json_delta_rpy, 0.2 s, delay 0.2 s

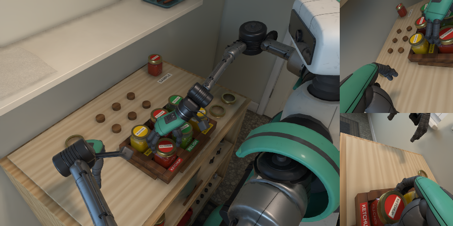R 397 111 120, -2 1 -100, 65 76 0, 67, tips 14 7 125, 23 89 125, 6 88 125, -10 42 56, -22 42 51. L 464 338 189, 0 0 -100, -71 71 0, 90, tips 15 6 124, 24 -99 126, 6 -99 126, -10 -40 66, -22 -39 59. Base. Camera 76 574 812, 41 -60 -69, -81 -59 4

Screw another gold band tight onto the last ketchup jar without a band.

{"right": {"position": {"x": 0.4, "y": -0.1, "z": -0.1}, "rotation": {"roll": 0.0, "pitch": 0.0, "yaw": -22.2}, "grip": 0.54, "thumb": {"thumb_x": -0.5, "thumb_y": -2.0, "thumb_z": 1.0}, "index": {"index_x": 0.4, "index_y": 1.4, "index_z": 0.7}}}
